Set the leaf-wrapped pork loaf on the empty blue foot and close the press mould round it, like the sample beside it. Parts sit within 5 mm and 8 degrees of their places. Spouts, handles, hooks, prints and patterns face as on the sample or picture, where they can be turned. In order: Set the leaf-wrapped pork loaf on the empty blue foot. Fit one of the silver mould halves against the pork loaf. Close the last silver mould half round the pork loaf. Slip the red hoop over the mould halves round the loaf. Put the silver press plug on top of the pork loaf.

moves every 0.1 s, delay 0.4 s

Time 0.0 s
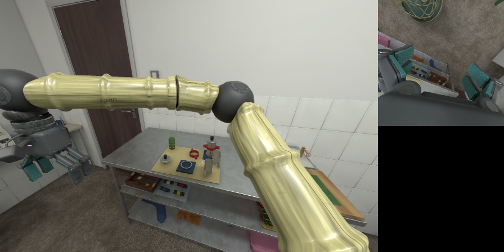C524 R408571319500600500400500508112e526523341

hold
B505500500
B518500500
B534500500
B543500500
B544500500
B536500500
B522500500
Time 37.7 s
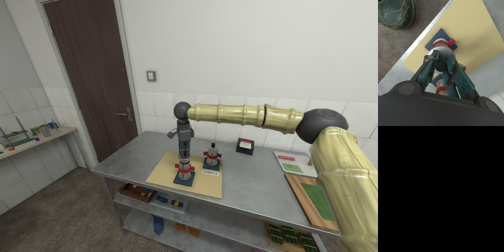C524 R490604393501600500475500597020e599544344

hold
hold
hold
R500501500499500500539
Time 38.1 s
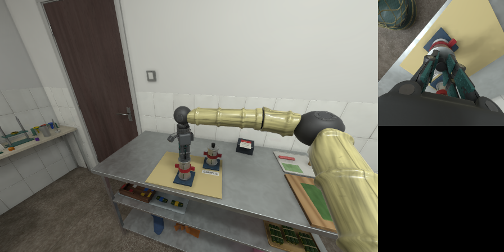C524 R490609394502600500475500597020e599546344

hold
hold
hold
R499497500
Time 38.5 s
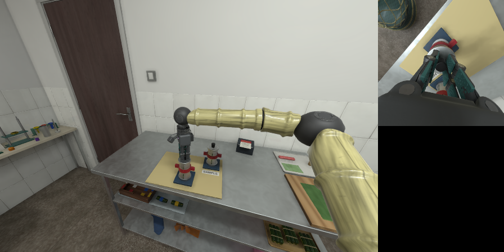C524 R490610393502600500475500597020e599546345

R499489500
R500478499
R500464496
R500454491
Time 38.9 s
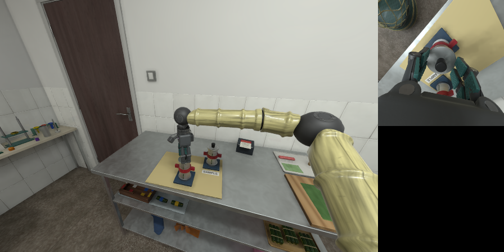C524 R490610393502600499475501597060e599546345

R500457477
R501467464
R501478465e511488489
R500487473
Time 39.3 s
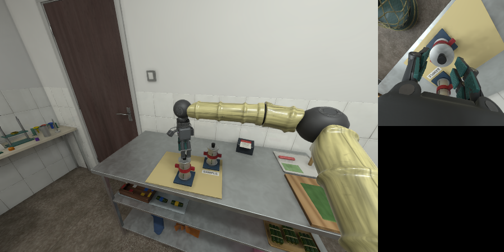C524 R490598392501600500475501597060e598542343

R500495487
R500498496
hold
hold
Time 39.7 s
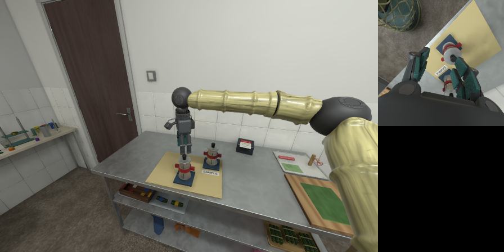C524 R490585380501600500475500597060e601533338

R499501500
hold
hold
hold
hold
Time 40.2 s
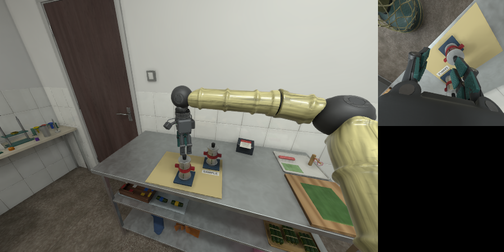C524 R490584377502600500475501597060e602532337

hold
hold
hold
hold
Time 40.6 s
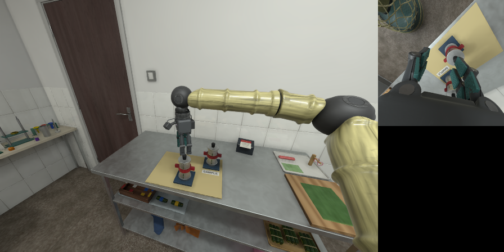C524 R490585377502600499475501597060e602532337

hold
hold
hold
hold
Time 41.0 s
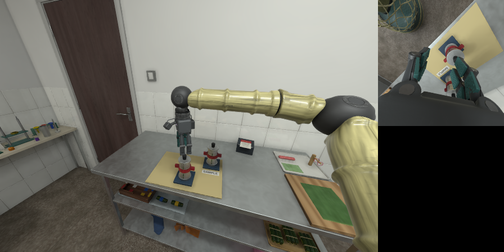C524 R490585377502600499475501597060e602532337

done
